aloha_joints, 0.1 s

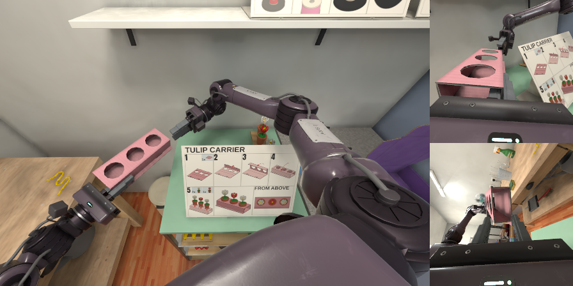R joints 75 41 -81 56 -69 70 -95, 568 -139 1123, -15 97 -17, 33 -12 -94, 41. L joints 42 68 -78 116 10 22 -136, 475 52 1110, 41 -91 -1, -89 -40 -24, 2. Torso joints 834. Base. Head -32 47. Camera 125 -42 1544, 57 -35 -74, -52 -85 0
[0.735, 1.180, -1.360, 2.032, 0.180, 0.378, -2.374, 0.02, 1.301, 0.720, -1.407, 0.979, -1.206, 1.226, -1.652, 0.37, 0.834, 0.000, 0.000, 0.000, -0.551, 0.828]

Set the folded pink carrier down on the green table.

[0.736, 1.179, -1.360, 2.030, 0.180, 0.378, -2.374, 0.00, 1.201, 0.858, -1.126, 1.284, -1.183, 0.866, -1.491, 0.37, 0.834, 0.000, 0.000, 0.000, -0.551, 0.828]
